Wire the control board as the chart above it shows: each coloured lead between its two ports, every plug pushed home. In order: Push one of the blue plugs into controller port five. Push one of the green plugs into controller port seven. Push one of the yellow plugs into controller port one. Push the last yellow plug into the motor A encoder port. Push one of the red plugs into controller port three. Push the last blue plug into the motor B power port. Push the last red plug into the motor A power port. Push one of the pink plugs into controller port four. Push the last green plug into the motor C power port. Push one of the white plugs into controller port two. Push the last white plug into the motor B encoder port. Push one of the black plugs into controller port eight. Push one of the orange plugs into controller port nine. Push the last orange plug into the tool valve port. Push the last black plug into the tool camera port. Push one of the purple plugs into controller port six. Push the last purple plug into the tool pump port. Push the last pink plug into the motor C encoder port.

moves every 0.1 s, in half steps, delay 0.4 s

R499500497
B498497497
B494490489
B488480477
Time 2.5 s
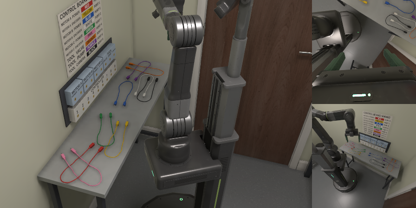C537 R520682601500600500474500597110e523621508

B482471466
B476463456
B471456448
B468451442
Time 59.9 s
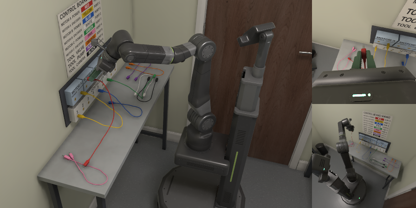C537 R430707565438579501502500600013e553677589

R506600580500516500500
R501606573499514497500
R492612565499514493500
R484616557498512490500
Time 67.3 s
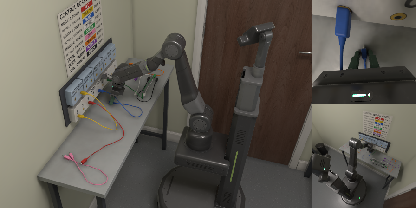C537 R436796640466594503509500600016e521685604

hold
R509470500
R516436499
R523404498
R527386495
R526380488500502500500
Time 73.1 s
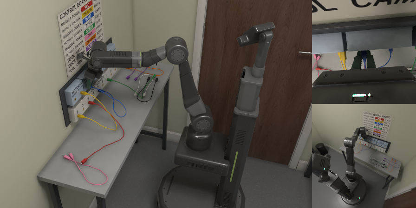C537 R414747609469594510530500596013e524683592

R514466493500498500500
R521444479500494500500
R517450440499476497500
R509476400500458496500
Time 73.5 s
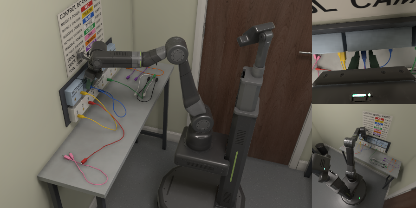C537 R414746609469594510530500596025e524683592

R501506381501450494500
R496528377499446493500
R496544378499444493500
R500554383501444494500
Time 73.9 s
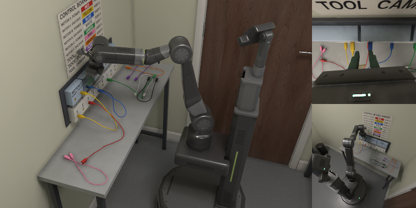C537 R417737596469595505513499599025e528682589

R506560385501444494500
R507564388501444494500
R507566391501444494500
R507570392503444495500
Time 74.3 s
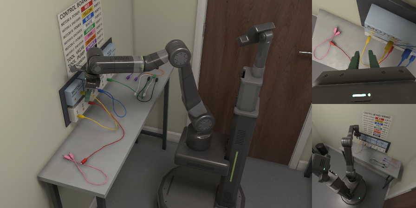C537 R417746570475597494472499596025e524684583

R505574396503446495500
R507576401502448496500
R505580420503458499500
R501578441503472499500
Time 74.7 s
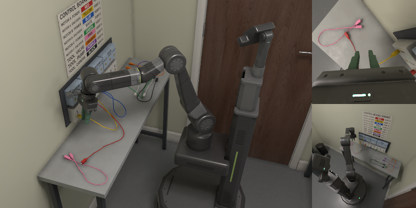C537 R418761546484598487435499576025e516688574

R498568466501486498500
R498550486
R501524498
hold
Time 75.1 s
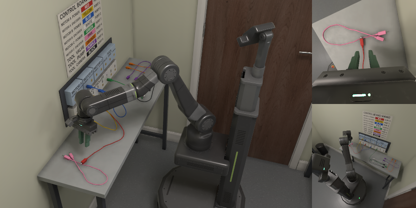C537 R418779528491598485414500552025e508695564

R502498501
R502498501
R502504501496500503500
R500522500479500512500
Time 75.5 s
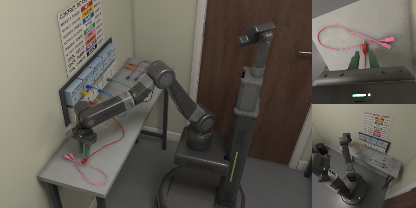C537 R418786525491599485413500550025e506697562

R499542497467500518500
R495544496475500515500
R495538491489500508500
R498522495496500503500
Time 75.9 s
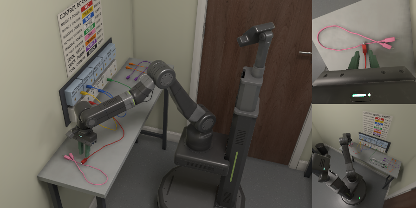C537 R418787525490598482413500550025e506697562

hold
hold
hold
R502498501500500500475
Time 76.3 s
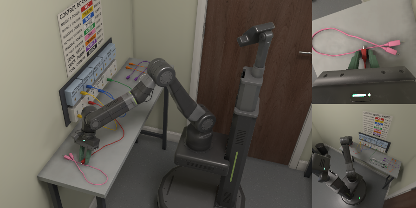C537 R416796523481593468413500550025e506696565

hold
hold
hold
hold
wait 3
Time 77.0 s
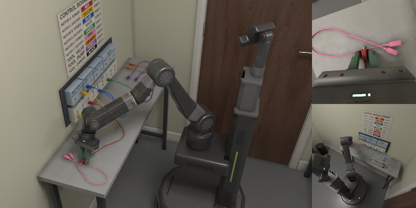C537 R416796524481593467413500550022e506696565

R506468510
R511436519
R517404530500504500500
R519390540500512500500
R517388557503530499500
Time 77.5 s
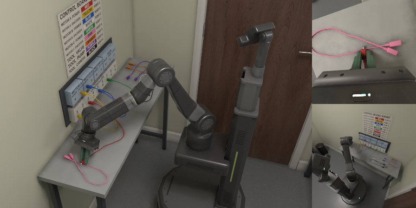C537 R417794524481593467413500550013e507696566

R512398572504550497500
R509412579504562495500
R507424579504566495500
R506432576504566495500
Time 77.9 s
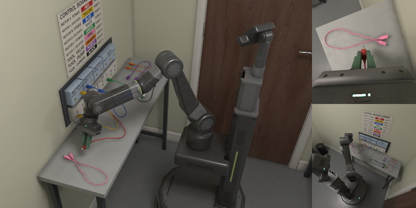C537 R419775531479593469417500556013e515690571

R505434578503566495500
R505436578503566493500
R504438580503566493500
R500444580501568494500
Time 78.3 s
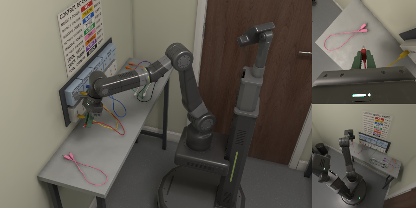C537 R421755550470594485456500590013e528683579

R493458576500564496500
R472498564500546496500
R454534547502528496500
R450542532501514498500
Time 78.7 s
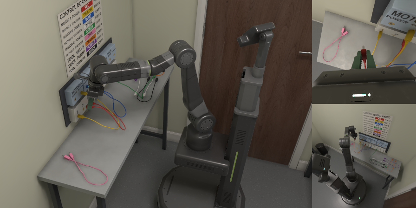C537 R422742567472596501505500600013e529682582

R458530518
R478512509
hold
hold
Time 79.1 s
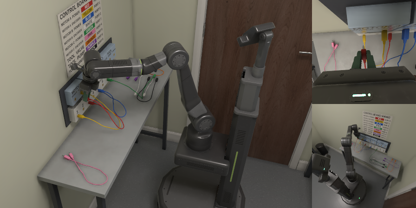C537 R413745578476597508530499595013e519686582

hold
hold
hold
hold
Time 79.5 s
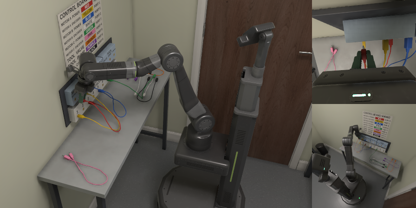C537 R410747579475597508530500595013e517687582

hold
R502498501
R499500502501498503500
R496500503501498507500
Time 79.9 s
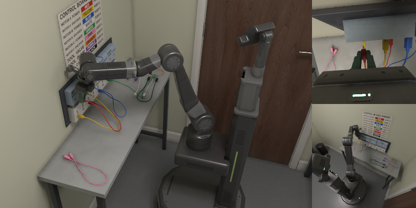C537 R410747579475597508530500595013e516687582

R494498504
R494498504
R492500503
R494498504
R493498506
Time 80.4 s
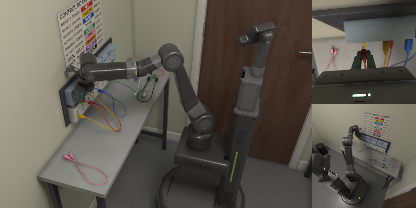C537 R409747579472596508529500596013e517687582

R491498505
R492498503
R489498504
R488498506
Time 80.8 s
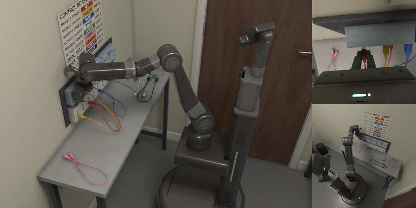C537 R407747580473596508529500596013e515688582

R487498505
R492498503
R502498501
R504498500
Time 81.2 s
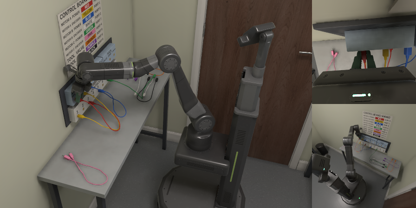C537 R405747580473596508529500596013e513689581

hold
hold
hold
hold
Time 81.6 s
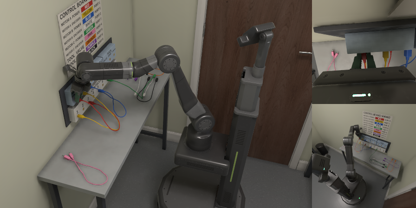C537 R405747580473596508529500596013e513689581

hold
hold
R504498500500500500514
R504498500500500500507
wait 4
R504492500
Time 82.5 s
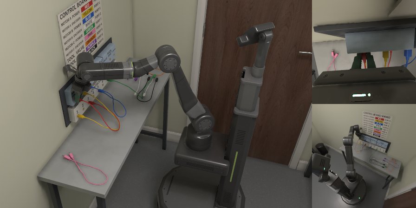C537 R405748580472596509529500596026e514688582

R512464497
R519446483500508500500
R517470446498526499500
R504512411497544496500
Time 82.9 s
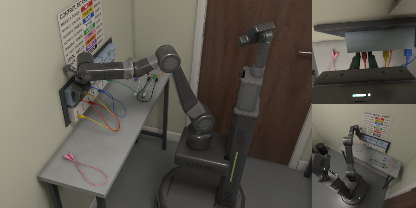C537 R405747580472596508529500596020e514688582

R492546399498552495500
R487566401498552495500
R483578406497552496500
R484582408496552498500
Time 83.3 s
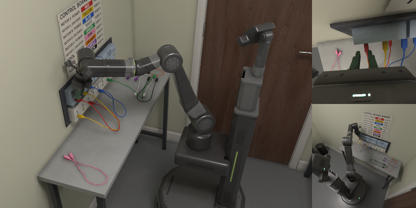C537 R408741572474596511541501591020e513689577

R484586413496552498500
R485588420495548497500
R484592440496538498500
R489588462496528500500
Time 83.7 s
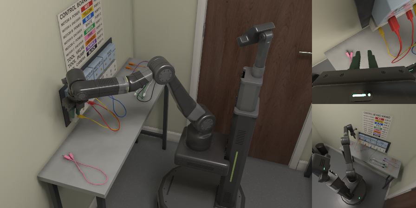C537 R404756550484597518574500568020e501700563

R493572486497514501500
R496550503
R499526506
hold
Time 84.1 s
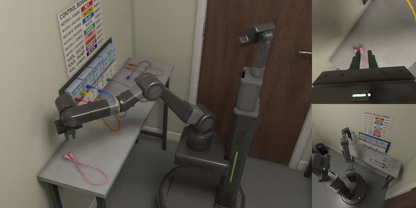C537 R401773536491597520590499543020e493710555

hold
hold
hold
hold
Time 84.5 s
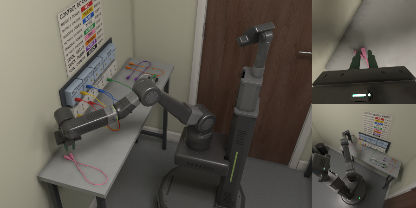C537 R400786534492598520593500537020e490714553

R501496503
hold
R501498503
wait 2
R497514505498494499500
R492530512498488499500
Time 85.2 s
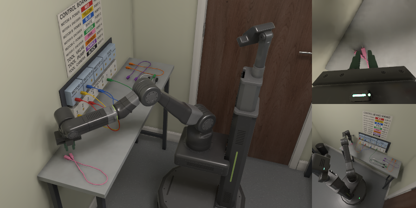C537 R399785534492598520593500537020e490714553

R492540516500486500500
R494540513500490500500
R496534509
R499526506499498502500
R503512504
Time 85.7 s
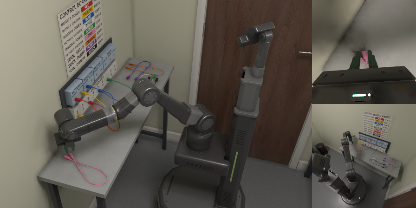C537 R398791536491598519590500544020e489715554

hold
R502498501
hold
R502498501500500500480
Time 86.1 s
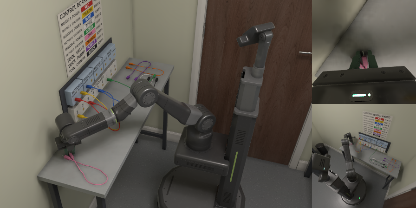C537 R397797538490598518589500546020e488716554

hold
hold
hold
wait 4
R499470497500498500500
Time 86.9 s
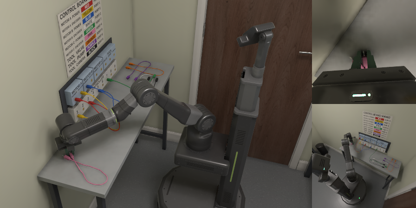C537 R397797538490598518589500546014e488716554

R494448490500494500500
R481454471500484500500
R466480451500474500500
R458504443500472500500
R462520449500474500500
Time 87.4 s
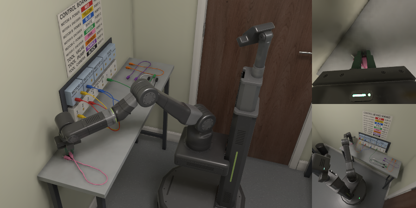C537 R396792537490598518588500548013e488716554

R477532469500482500500
R493538488
R501524498
R502506501499500502500
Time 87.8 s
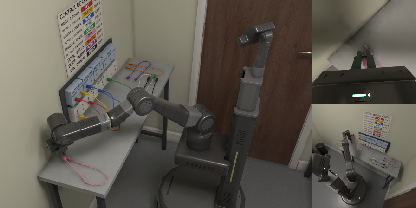C537 R388792525488598516577499564013e482728547

hold
hold
R504498502500500500515
R504498502500500500512
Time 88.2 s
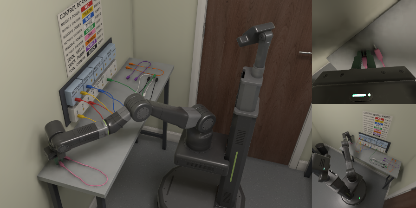C537 R387797524487598516575500566013e481730546

hold
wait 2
R502498501
R502494501
R506470496
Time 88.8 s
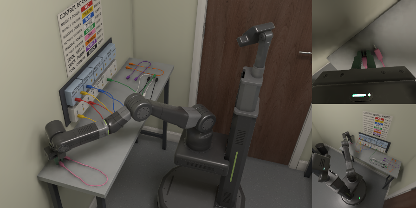C537 R387797524486598516575500566025e481730546

R512448494501498503500
R528450502510482511500
R544470514521466521500
R549478519523462526500
R544486519518464526500
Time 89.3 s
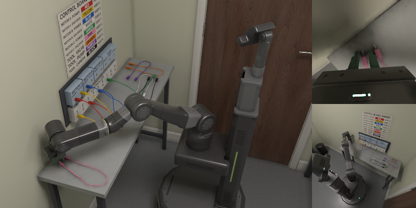C537 R387793523486598516575500566025e483728546

R535492514514470522500
R528494511510478516500
R517498506506488510500
hold
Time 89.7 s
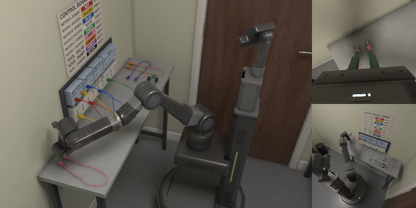C537 R396787526467591523557500582025e498709550

R502498501
hold
hold
R491514505499496502500
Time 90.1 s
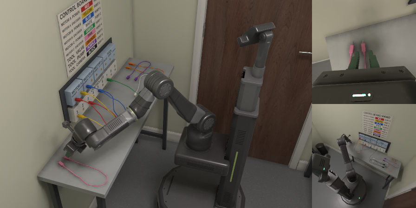C537 R401786527454586523545500589025e504703552

R478536509501494503500
R474544512
R480538510
R489520508499498502500
R498506504
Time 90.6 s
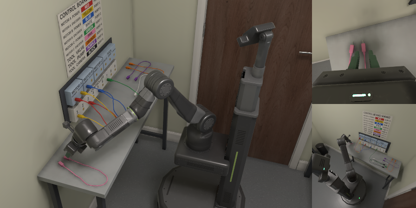C537 R399789528453585523544500590025e502705551

R502498501
hold
R502498501500500500475
hold
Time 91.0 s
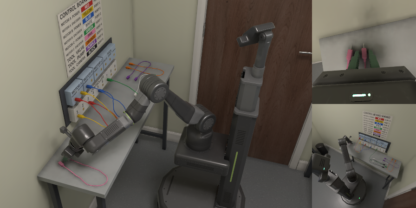C537 R395796530452585522542500591025e499708551

hold
hold
hold
hold
hold
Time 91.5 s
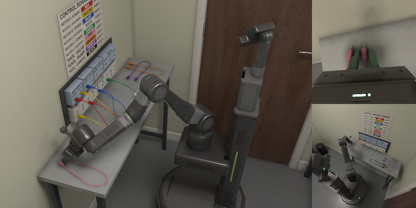C537 R395796529452585522542500591025e499708551

hold
R518470495
R535438488
R544402492
R542384500501496503500
R540372508501494503500
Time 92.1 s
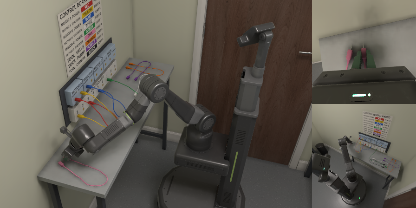C537 R396794529452585522542500591013e500706551

R540372514503494504500
R537372515503496504500
R537372515503496504500
R539370516503494504500
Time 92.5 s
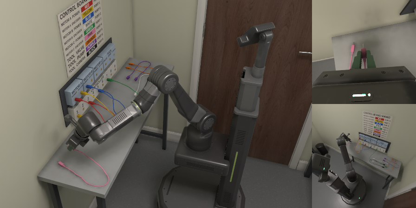C537 R405770528450584521540501592013e512696557

R541372515502494505500
R545374517503494508500
R549376519504492511500
R551376519505492513500
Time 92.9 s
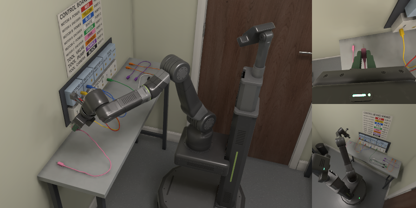C537 R413742532447582521536500593013e524688564

R550376517504490515500
R541374511504484515500
R531372504504476515500
R515372496504462515500
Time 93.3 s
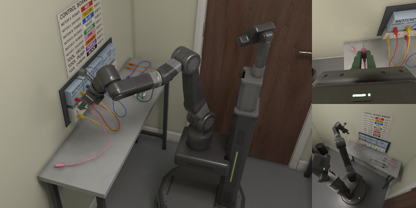C537 R421719535441578519531500595013e533683569

R504378497502450514500
R496418522499444506500
R496464556498448499500
R504516586501472494500
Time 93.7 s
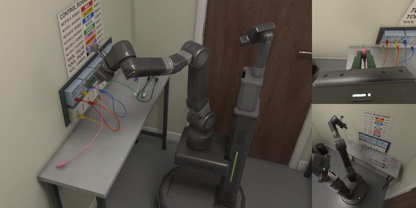C537 R430688536429570508512500599013e543679577

R516554603502500490500
R524572609502518486500
R526574609502524486500
R525576607502526486500
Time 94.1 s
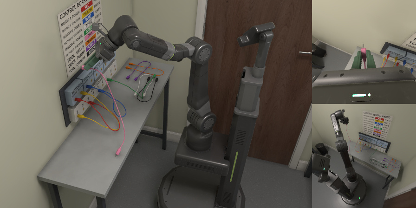C537 R429679546429569484478500598013e548677585

R525576607502526486500
R523578606502526486500
R520584602501524489500
R515592595499522493500
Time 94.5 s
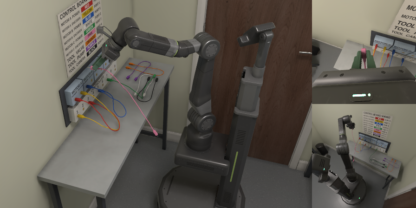C537 R434695569435576495493501600013e558676592

R512598587499518497500
R508604581501516498500
R503608577503516499500
R496612569501514498500
